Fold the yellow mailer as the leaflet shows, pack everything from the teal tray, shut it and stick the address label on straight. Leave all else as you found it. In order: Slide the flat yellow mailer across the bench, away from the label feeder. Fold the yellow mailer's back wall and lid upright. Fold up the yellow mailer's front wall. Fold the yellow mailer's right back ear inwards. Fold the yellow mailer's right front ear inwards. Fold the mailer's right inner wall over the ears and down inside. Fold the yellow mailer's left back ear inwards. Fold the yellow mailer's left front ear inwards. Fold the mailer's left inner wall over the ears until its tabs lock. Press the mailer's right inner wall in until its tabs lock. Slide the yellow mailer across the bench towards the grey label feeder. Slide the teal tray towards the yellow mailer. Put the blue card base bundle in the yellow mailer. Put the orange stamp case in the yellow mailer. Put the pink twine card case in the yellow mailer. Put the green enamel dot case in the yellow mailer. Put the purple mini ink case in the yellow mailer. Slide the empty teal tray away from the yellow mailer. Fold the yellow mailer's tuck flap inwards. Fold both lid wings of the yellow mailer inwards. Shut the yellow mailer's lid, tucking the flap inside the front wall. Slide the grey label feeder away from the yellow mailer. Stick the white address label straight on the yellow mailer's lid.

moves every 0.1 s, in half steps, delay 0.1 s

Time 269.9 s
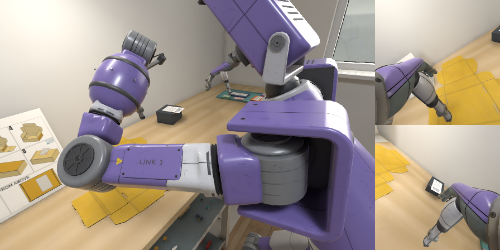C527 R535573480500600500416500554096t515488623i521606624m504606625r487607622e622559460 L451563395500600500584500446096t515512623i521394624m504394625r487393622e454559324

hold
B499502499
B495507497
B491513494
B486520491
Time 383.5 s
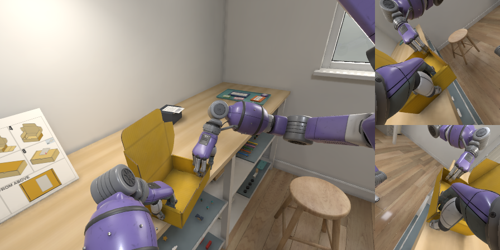C527 R513620389500600500441500419034t515522625i523571626m506571625r490540566e594587399 L478623345498600503439501421005t514454623i523432624m506436623r490457554e489594263

Rt500506500i501495500m500496500
R500508500t500507500i501494500m500495500
Rm500495500
R499510502t500501500i500493500m500494500
R501510503i500492499m500495499
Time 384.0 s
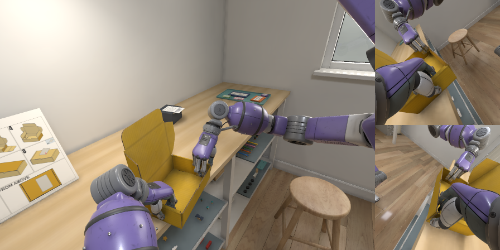C527 R513621389500600500441500419026t515527625i524569626m506566626r490540566e594587399 L478623345498600503439501421005t514454623i523432624m506436623r490457554e489594263

Ri500492499m500494500
R502512501i500491499m500495500
R501516503m500496500
R501520503i500492499m500495500
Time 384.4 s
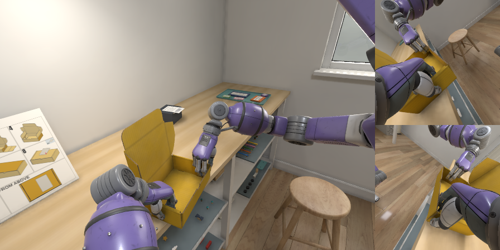C527 R513621390499600500441499419020t515526625i524563627m506558625r490541565e594588399 L478623345498600503439501421005t514454623i523432624m506436624r490457554e489594263

R503524503i500491499m500495500
R503526503i500491499m500495500
R505530504i500491499m500495500
R505532504t500504499i500493498m500499499
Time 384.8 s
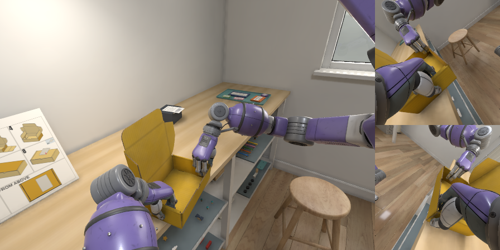C527 R512622389498600500441499419016t515525625i524559627m506553625r490541562e595588399 L478623345498600503439501421005t514454623i523432624m506436624r490456554e489594263

R506536507t501510498i499494498m500498499r500499503
R506538507t501516496i499492496m500497497r500500501
R508542508t502519495i498492496m499495497r500500499
Ri499493497r500501499
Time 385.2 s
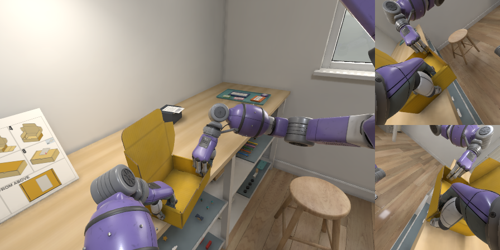C527 R512623389497600502442500419010t515527625i523552624m506550623r490543559e595589399 L478623345498600503439501421005t514454623i523432624m506436624r490456554e489594263

Ri499496499r500500499
Rm500497499
Rr500499499
hold
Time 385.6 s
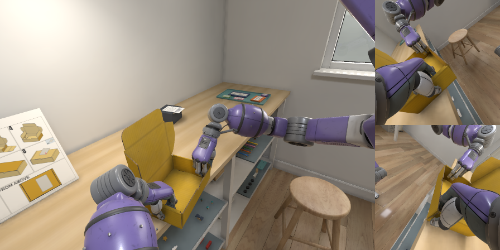C527 R512623389498600503442501418008t515527625i522550624m506550623r490545558e594588399 L478623345498600503439501421005t514454623i523432624m506436624r490456554e489594263

hold
R503518503496502498500t501509498i500499499m500499499r500499500
R499504502500500500500t500501500i500501500m499500500r500500501e505496504
R496500500t500499500m500501500
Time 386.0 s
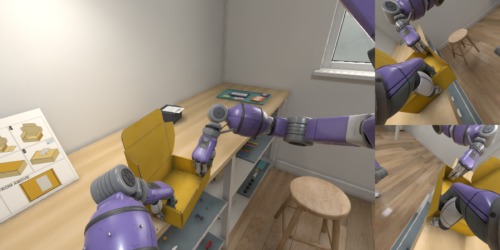C527 R512623390499600504443503418009t515527624i522551624m506551624r490545557e594588399 L478623345498600503439501421005t514454623i523432624m506436624r490457554e489594263

R493498501t500497500i500501500m500501500
R490494502t500497500i500502500m500502500
R487488505t500497500i500504500m500502500
R482480512498496499500t500494500i501514501m500514501r500498503
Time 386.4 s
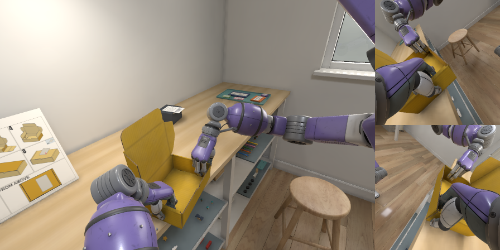C527 R511622390499600503443502418014t515524625i522553624m506553624r490545558e594587399 L478623345498600503439501421005t514454623i523432624m506436624r490457554e489594263

R477474518496488498500t500496500i501515501m501515501r500497505
R474470521496486498500t500499500i501513501m501513501r500497505
R472468521498486499500t500503500m500506501r500498504
R474468521499486497500r500498503
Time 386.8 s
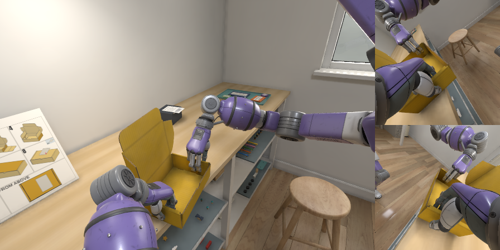C527 R506615394499600501450500413033t515521625i523569625m506568625r490541564e584581399 L478623345498600503439501421005t514454623i523432624m506436623r490457553e489595262

R474472520499486497500m500501500
R483484515m500501500
Rt500501500
R497502503
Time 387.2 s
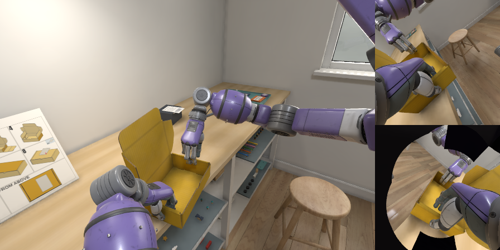C527 R504610396500600500456500410031t515523625i523569625m506570625r490540566e578576397 L478623345498600503439501421005t514454623i523432624m506436623r490457553e489595262

hold
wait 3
R496504500
hold
hold
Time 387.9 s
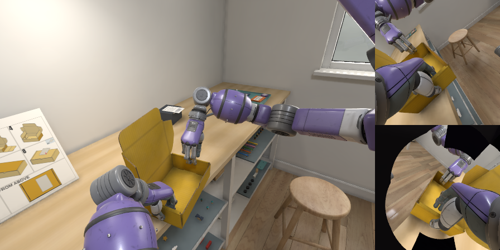C527 R503610396500600500456500410031t515524625i523569625m506570625r490540566e578576397 L478623345498600503439501421005t514454623i523432624m506436623r490457553e489595262

hold
Rt500499500i500502501
Rt500491501i500511502m500506501r500499505
Rt500479501i499520502m500518502r499502527
Rt500470499i498530499m499529501r498529551
Rt500472497i498526497m498529499r498557549
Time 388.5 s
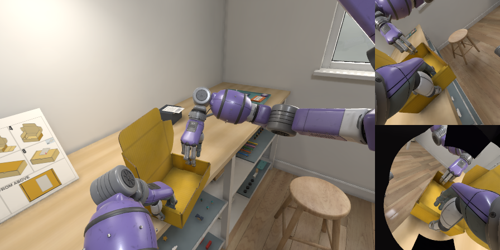C527 R503611396500600500456500410057t515510626i523585627m506581627r489538583e578576397 L478623345498600503439501421005t514454623i523432624m506436623r490457553e489595262

Rm498520498r499558528
Rr500535507
Rr500516499
Rr500510499
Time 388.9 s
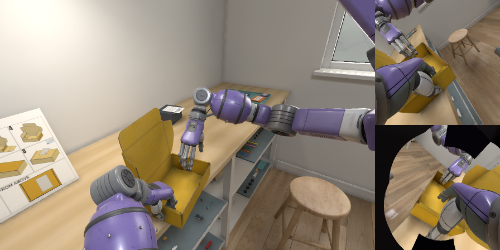C527 R503611396500600500456500410096t515488623i521606624m504606625r488598623e578576397 L478623345498600503439501421005t514454623i523432624m506436623r490457553e489595262

R497514501t500511502i500496501m500495500r499500498
R496536498r500498499
R496556498i500494501m500495500
R496560498t500505500i500494500m500495500r500495500
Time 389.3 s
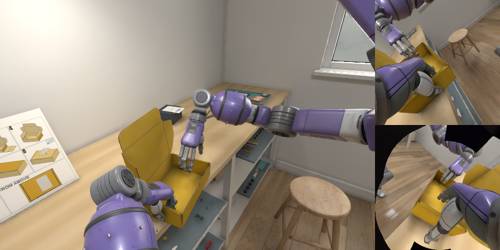C527 R503613396500600500456500410092t515495624i521602625m504603625r487601622e578578397 L478623345498600503439501421005t514454623i523432624m506436623r490457553e489595262

R497554501t500504500i500495500m500495500
R497542501i500495500m500495500r500495500
R497528501t500504500i500495500m500495500r500495500
Rt500504500i500495500m500495500r500495500
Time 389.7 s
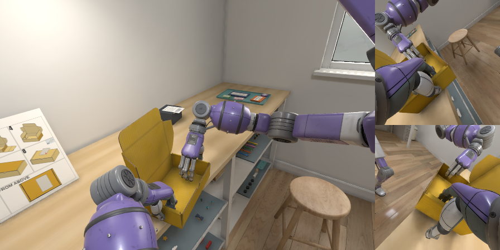C527 R503624395500600500456500410080t515501625i521596625m504597625r488596622e578582395 L478623345498600503439501421005t514454623i523432624m506436623r490457553e489595262

Rt500504500i500495500m500495500r500495500
Rt500504500i500495500m500495500r500495500
Rt500504500i500495500m500495500r500495500
Rt500504500i500495500m500495500r500495500
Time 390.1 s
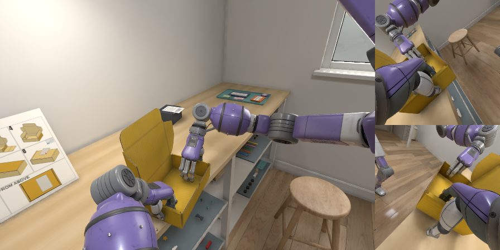C527 R503625395500600500456500410068t515506625i521588625m504591625r488589622e578583395 L478623345498600503439501421005t514454623i523432624m506436623r490457554e489594262

Rt500503500i500495500m500495500r500495500
Rt500503500i500495500m500495500r500495500
Rt500504500i500495500m500495500r500495500
Ri500495500m500495500r500495500
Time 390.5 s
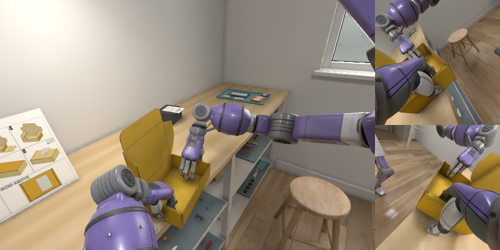C527 R503625395500600500456500410060t515510625i521583625m504586625r488584622e578583395 L478623345498600503439501421005t514454623i523432624m506436623r490457554e489594262

Rt500504500i500495500m500495500r500495500
Rt500504500i500495500m500495500r500495500
Rt500504500i500495500m500495500r500495500
Rt500504500i500495500m500495500r500495500
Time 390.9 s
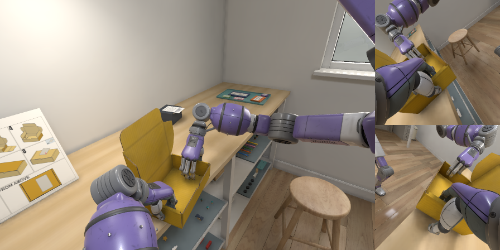C527 R503625395500600500456500410048t515515625i521576625m504579625r488577622e578583395 L478623345498600503439501421005t514454623i523432624m506436623r490457554e489594263

Rt500504500i500495500m500495500r500495500
Rt500504500i500495500m500495500r500495500
Rt500504500i500495500m500495500r500495500
Rt500505500i500495500m500495500r500495500
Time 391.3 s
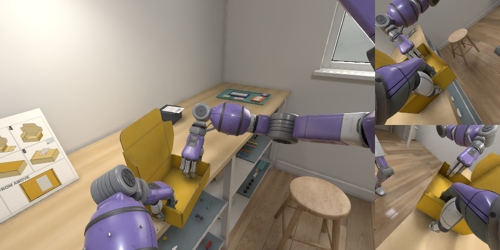C527 R503625395500600500456500410039t515519625i521571625m504574625r488571622e578583395 L478623345498600503439501421005t514454623i523432624m506436623r490457554e489594263

Rt500505500i500495500m500495500r500495500
Rt500505500i500494500m500495500r500495500
Rt500505500i500494500m500495500r500495500
Rt500505500i500494500m500495500r500495500
